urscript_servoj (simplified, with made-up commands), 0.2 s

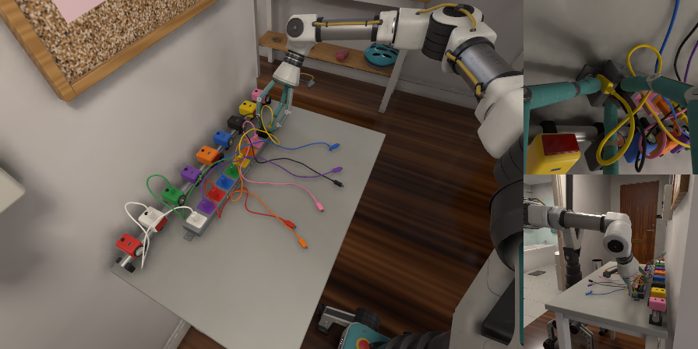R joints 95 69 -97 79 125 -71 -90, 618 -421 37, 13 56 -82, -7 83 55, 25, tips 0 -18 199, 16 10 199, -16 9 199. Torso joints 278. Base. Camera 277 201 681, 32 -53 -79, -88 -47 -4
servoj([1.6629, 1.2013, -1.6913, 1.3770, 2.1736, -1.2371, -1.5653])
rq_move(219)
set_thumb([0.000, -0.018, 0.199])
set_index([0.016, 0.010, 0.199])
set_middle([-0.016, 0.009, 0.199])
set_torso([0.278])
set_base([0.000, 0.000, 0.0000])

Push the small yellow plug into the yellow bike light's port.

servoj([1.6131, 1.2892, -1.6585, 1.4513, 2.2207, -1.1246, -1.6837])
rq_move(223)
set_thumb([0.000, -0.014, 0.198])
set_index([0.016, 0.009, 0.200])
set_base([0.000, 0.000, 0.0002])
